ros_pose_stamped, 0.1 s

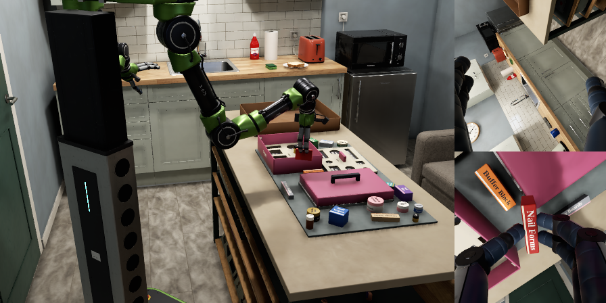R 486 -480 147, -21 -7 -98, -94 -28 22, 11, tips 0 -14 145, 12 15 147, -12 14 147. L 499 350 315, 89 -10 -45, -36 45 -81, 126, tips 0 75 145, 12 -74 147, -12 -74 147. Base. Camera -1055 -1222 827, 75 54 -38, 58 -82 -2
right_pose: {position: {x: 0.4862, y: -0.4800, z: 0.1471}, orientation: {x: 0.798, y: -0.593, z: -0.062, w: 0.090}}
right_gripper: {position: 0.0112}
right_thumb: {thumb_x: 0.0000, thumb_y: -0.0138, thumb_z: 0.1455}
right_index: {index_x: 0.0115, index_y: 0.0145, index_z: 0.1470}
right_middle: {middle_x: -0.0115, middle_y: 0.0144, middle_z: 0.1471}
left_pose: {position: {x: 0.4988, y: 0.3498, z: 0.3148}, orientation: {x: -0.424, y: 0.739, z: -0.309, w: 0.423}}
left_gripper: {position: 0.1261}
left_thumb: {thumb_x: 0.0000, thumb_y: 0.0752, thumb_z: 0.1454}
left_index: {index_x: 0.0115, index_y: -0.0741, index_z: 0.1465}
left_middle: {middle_x: -0.0115, middle_y: -0.0741, middle_z: 0.1465}
base: {forward: 0.0000, left: 0.0000, turn_left: 0.000}

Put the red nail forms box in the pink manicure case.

right_pose: {position: {x: 0.5202, y: -0.4098, z: 0.1443}, orientation: {x: 0.876, y: -0.463, z: -0.062, w: 0.119}}
right_gripper: {position: 0.0000}
right_thumb: {thumb_x: 0.0000, thumb_y: -0.0053, thumb_z: 0.1423}
right_index: {index_x: 0.0115, index_y: 0.0070, index_z: 0.1446}
right_middle: {middle_x: -0.0115, middle_y: 0.0074, middle_z: 0.1444}
left_pose: {position: {x: 0.4988, y: 0.3497, z: 0.3147}, orientation: {x: -0.424, y: 0.739, z: -0.309, w: 0.423}}
